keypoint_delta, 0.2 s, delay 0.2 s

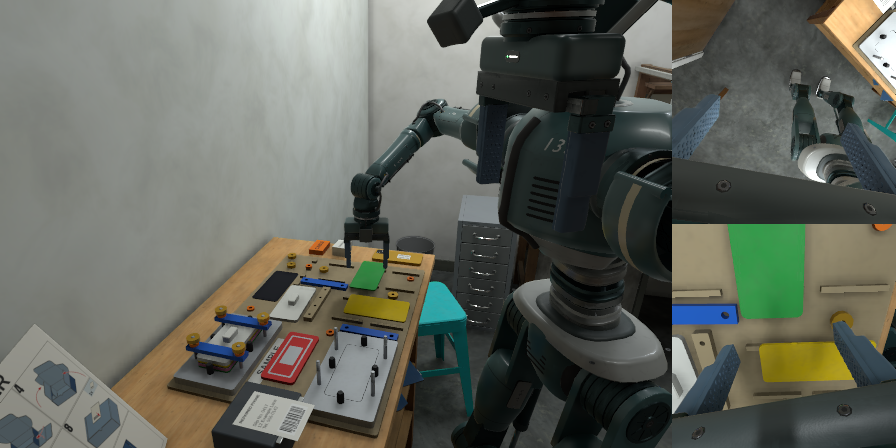R 65 551 1049, 0 100 -3, 99 -1 -11, 85. L 155 124 360, 0 100 0, -18 0 98, 110. Base. Camera 649, -1 39 92, 100 3 0

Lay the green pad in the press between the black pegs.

R506503554503499521494499480 L500500500 B500500500
